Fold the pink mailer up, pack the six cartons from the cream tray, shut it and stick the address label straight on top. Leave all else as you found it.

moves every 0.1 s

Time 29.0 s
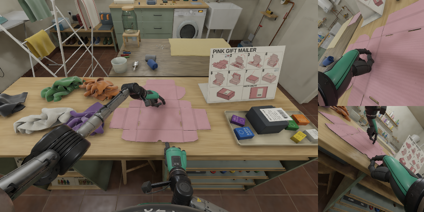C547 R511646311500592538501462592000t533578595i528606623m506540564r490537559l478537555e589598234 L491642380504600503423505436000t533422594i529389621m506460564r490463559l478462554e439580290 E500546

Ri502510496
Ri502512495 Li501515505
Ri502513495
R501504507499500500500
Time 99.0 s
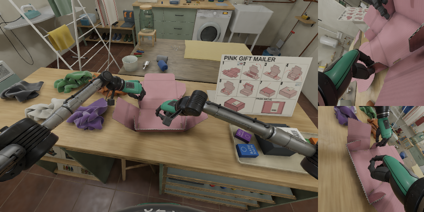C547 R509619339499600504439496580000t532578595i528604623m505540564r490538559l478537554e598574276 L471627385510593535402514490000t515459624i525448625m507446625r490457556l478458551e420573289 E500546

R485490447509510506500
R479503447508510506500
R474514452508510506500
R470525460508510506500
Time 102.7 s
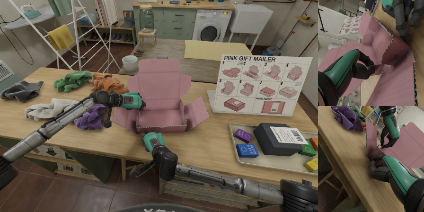C547 R488644323488595529464469588000t532578595i528607622m505540564r490538559l478537554e584594260 L472628365509585552401514496000t514459624i522448625m507447624r490457556l478458551e401579271 E500546

L501513484503500500500
Ri500513494 L501509490
L502504494500500500500
hold
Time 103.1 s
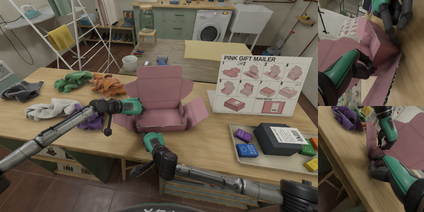C547 R488644323488595529464469588000t532578595i528610622m505540564r490538559l478537554e584594260 L472631361509583555401514496000t514459624i522447625m507447624r490457556l478458551e399580267 E500546

L501502497
hold
R503495501500498499500i500513494
R511489495498492496500
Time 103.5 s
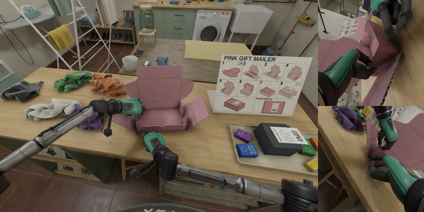C547 R489643322488595528462470587000t532578595i528612621m505540564r490538559l478537554e584594261 L472631361509583555401514496000t514459624i522447625m507447624r490457556l478458551e399580267 E500546

R521481492497486493500
R531474492497483492500i500508496
R539469496497482492500i500504497
R544467500496483493500i501501498e546450508
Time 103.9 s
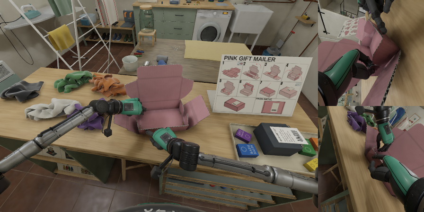C547 R501633320493597522440478577000t532578595i529622616m505540564r490538559l478537554e598583264 L473631361510583555401514496000t514459624i522447625m507447624r490457556l478458551e399580267 E500546

R546466504496485493500i501499500e544446505
R547467507497486494500i500494503
R547468509497487494500i500491505
R548469513497488494500i499490505
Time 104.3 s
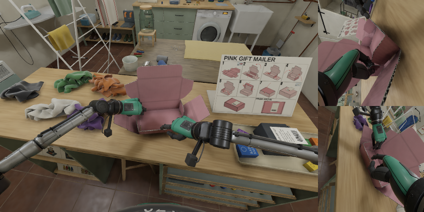C547 R520620322498598518426487565000t532578595i529615619m505540564r490538559l478537554e614563264 L473631361510583555401514496000t514459624i522447625m507447624r490457556l478458551e399580267 E500546

R548469515497489495500
R548470517497489495500
R548471518497490496500
R547471520498490496500
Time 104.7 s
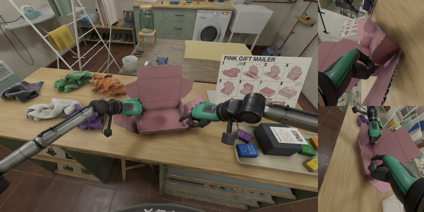C547 R539609328502599514416494554000t532578595i528610621m505540564r490538559l478537554e622548258 L473631361510583555401514496000t514459624i522447625m507447624r490457556l478458551e399580267 E500546

R547472521498490496500
R547473523498491496500
R540477520498493497500
R523487512499496498500
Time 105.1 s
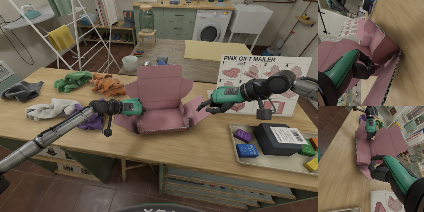C547 R556599336505599513411499545000t532578595i528610621m505540564r490538559l478537554e624542254 L473631361510583555401514496000t514459624i522447625m507447624r490457556l478458551e399580267 E500546

hold
R500500500
hold
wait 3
R501500501
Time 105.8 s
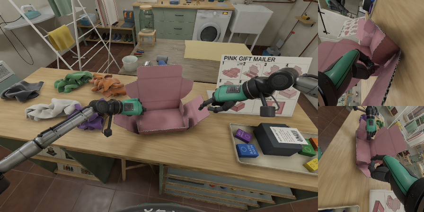C547 R557599337506599513410500544000t532578595i528610621m505540564r490538559l478537554e624541254 L473631361510583555401514496000t514459624i522447625m507447624r490457556l478458551e399580267 E500546

Lt510464478i497519490
hold
hold
Rt500499501
Rt500489512i498499501m500498508r500499503
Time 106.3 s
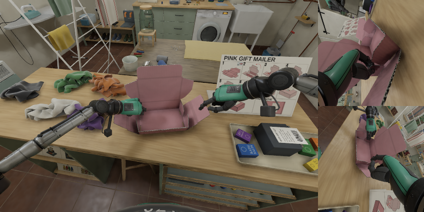C547 R557599337506599513410500544000t533577595i528610621m505540564r490538559l478537554e624541254 L473631361510583555401514496000t515459623i522447625m507447624r490457556l478458551e399580267 E500546

Rt496464527i496497502m500506534r500497521l501496509
Rt490437530i494496503m499531555r498519554l500502535
Rt486424517i495496502m498565550r497553559l497532553
Rt486444503m499560527r498565539l492564539
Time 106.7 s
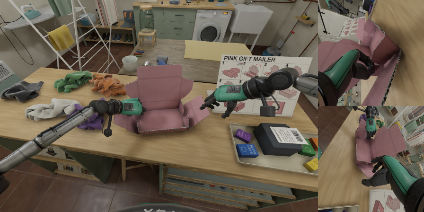C547 R557599337506599513410500544072t522508627i522606624m504583625r488568620l475550603e624541254 L473631361510583555401514496000t515459623i522447625m507447624r490457556l478458551e399580267 E500546

Rt491468496r499547511l492561514
Ri499500500m500513499r500521499l499535496
Rr500512498l500514494
R500500500t499501500i500497501m500499500r500503499l501501499
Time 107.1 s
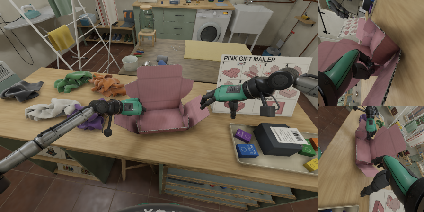C547 R557599337506599513410500544096t515488623i521606624m504606625r487604622l472601604e624541254 L473631361510583555401514496000t515459623i522447625m507447624r490457556l478458551e399580267 E500546

R504499506500498500500t500507501i500488501m500493500r500494499l500494503
R508499514501497501500t500513501i500484501m500488500r500489500l500494503
R512498520501495501500t500515501i500487500m500488500r500489500l501495502
R513499521501495502500t500512500i500489500m500488500r500488500l501493503
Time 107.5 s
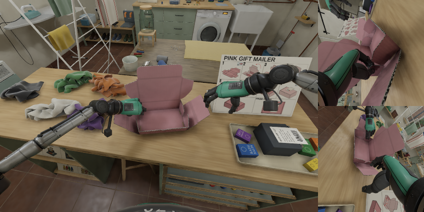C547 R560598342504599514408498540073t515503625i521589625m504593625r488592622l473593608e623542256 L473631361510583555401514496000t515459623i522447625m507447624r490457556l478458551e399580267 E500546

R513500522502494502500t500512500i500487500m500488500r500488500l500489502
R513502522502494502500t500513500i500487500m500488500r500488500l500487501
R512503521502493502500t500512500i500490500m500488500r500488500l500489500
R512505520502493502500t500509500i500495500m500489500r500495500l500497499 Lt510464479i497518491
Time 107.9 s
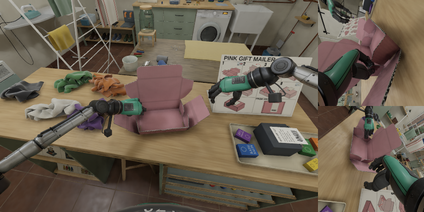C547 R565599351499599516405494531044t515517625i521574625m504578625r488577622l473578609e621545261 L473631361510583555401514496000t515459623i522447625m507447624r490457556l478458551e399580267 E500546

R511507519502492502500t500504500i500496500m500498500r500495500l500497500
R509508517502492502500t500498500i500499500m500499500r500499500l499500500
R506510514502492502500t500499500m500499500r500498500l500497500e493504511 Li497519490
R505512511503492502500t501514497i500493499m500494499r500499500
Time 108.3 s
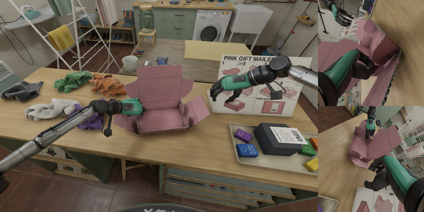C547 R568603357494598518403491520040t515518625i521572625m504575625r488575622l472576609e618548266 L473631361510583555401514496000t515459623i523447625m507447624r490457556l478458551e399580267 E500546

R504513509503492502500t500503500i500501500m500498500
R503514506502492502500i500502500 Lt509464479i495516492
R502515505502492502500 Li495515493
R501516504502492503500 Li494513494
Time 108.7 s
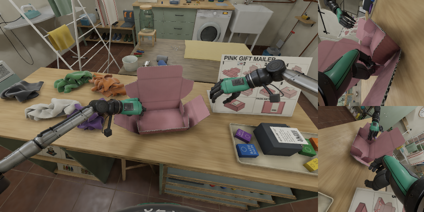C547 R569608360489597521401487509037t515521624i521573625m504573625r488574622l473575609e615551270 L473630361510583555401514496000t516459624i526447625m507447624r490457556l478458551e399580267 E500546

R499517503502492503500
R499517501502492502500 Li495517492m498519489
R498517500502492502500 Li496519491
R498517500502492502500 Lt509465480i497521490
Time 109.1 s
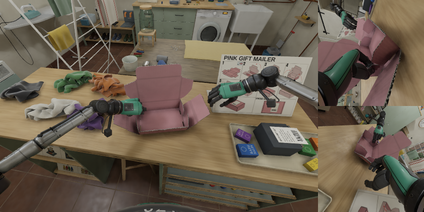C547 R568615360483596522401483497037t515521625i521573625m504573625r488574622l473575609e611555273 L473631361510583555401514496000t515458623i521447625m505447624r490457556l478458551e399580267 E500546

R498512501502494502500 Li499523488m499517490
R499506500 Li496519491
Li496517491
Li495516492m498518490
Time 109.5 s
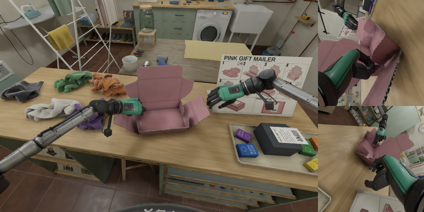C547 R568617360481596523402482493037t515521625i521573625m504573625r488574622l473575609e609557275 L473631361510583555401514496000t516459623i523447625m507447624r490457556l478458551e399580267 E500546

R500500500
hold
Lt506464479i493511495m498518489
R499500501
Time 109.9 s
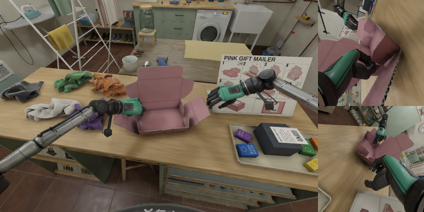C547 R568617360481596522402482493037t515521625i521573625m504573625r488574622l473575609e609557275 L473631361510583555401514496000t517459624i527447625m506447625r490457556l478458551e399580267 E500546

R490501504497497505500 Li493513494
R479502508494494510500 Lt507465480i494516493
R469500507492494512500
R465498502491496511500 Li494517492m499517490
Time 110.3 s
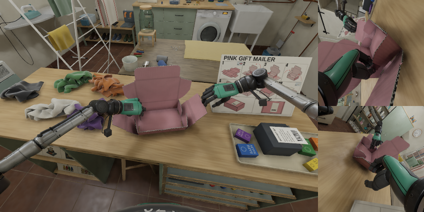C547 R560616362467593514406469489034t515521625i521571625m504570624r488574622l473575609e602560281 L472631361509583555401514496000t518459624i527446626m506449624r490457556l478458551e399580267 E500546

R462500498491497509500
R460504496491497506500i500503501m500505502e482506512 Li493519491m499514492
R459509496491497503500i500503501m500507503e481505512 Lt505465480i494521490m499513492
R458516496491496501500m500506503e478507511 Lt505465480i495522489
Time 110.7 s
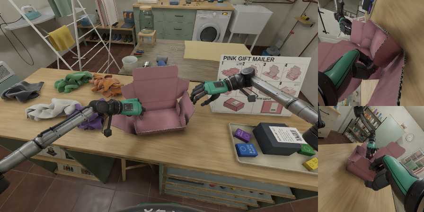C547 R545614361457590503410457489040t515521625i521574626m504577626r488574622l473575609e596562287 L472631361509583555401513496000t518458623i523445626m507449625r490457556l478458551e399581268 E500546

R458521496492497498500i500500499e479508511 Li495523488m498514491
R461509499495498498500i500499500m500499501 Lt504466481i495522489m497517489
R472511497497499496500m500499500
R481517497499499494500 Li494520491
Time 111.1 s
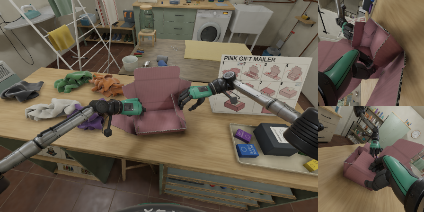C547 R532620360459591495410459490037t515521625i521572625m504573626r488574622l473575609e588564290 L472631361509583555401514496000t518458623i525445626m506449624r490457556l478458551e399580267 E500546

R490517498i500501500 Li494520490m498515490
R495512499i500501500
R499507499500500498500
hold
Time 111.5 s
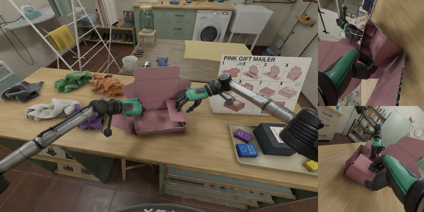C547 R530622359462592496408461489037t515521625i521572625m504573625r488574622l473575609e586565291 L472631361509583555401514496000t518458623i525445626m506449624r490457556l478458551e399580267 E500546

Ri500502500
R500505500500500499500
R503504498
R507500496 Lt503466481m498515491
R512498494501501499500
